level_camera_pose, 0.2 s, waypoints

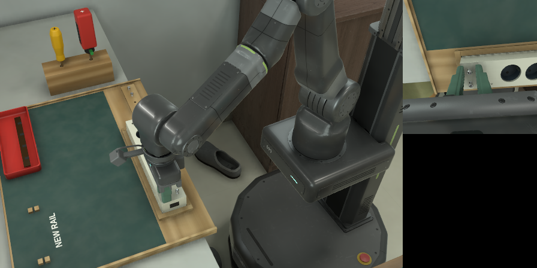R -79 840 653, 0 100 0, -38 0 92, 19. Camera 910, 0 71 71, 100 0 0
R480710413500600500462500592019

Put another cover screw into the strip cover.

R480709413500600500462501592019
